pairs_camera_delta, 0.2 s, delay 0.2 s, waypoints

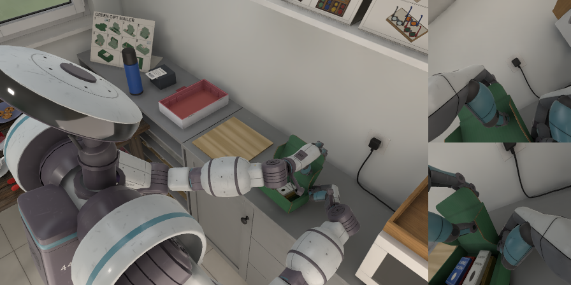R 377 191 1397, -62 -6 78, 76 -31 58, 0, tips 30 56 99, 25 63 155, 9 54 93. L 395 76 1358, 50 24 83, -56 82 10, 54, tips 22 -15 153, 30 -90 154, 5 -89 153. Base. Camera 1958, -1 -72 -69

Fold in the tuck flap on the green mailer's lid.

R: position x=-1 y=+1 z=+1 rotation rx=+0.2 ry=+0.0 rz=+0.0 thumb thumb_x=+0 thumb_y=-1 thumb_z=+1 index index_x=+1 index_y=-8 index_z=-3 middle middle_x=-1 middle_y=+1 middle_z=+0 | L: position x=-7 y=+6 z=-1 rotation rx=+10.8 ry=+8.5 rz=-9.0 grip=-23 thumb thumb_x=+1 thumb_y=-18 thumb_z=-2 index index_x=+0 index_y=+8 index_z=-1 middle middle_x=+0 middle_y=+4 middle_z=-1 | base forward=+0 left=+0 turn_left=+0.0
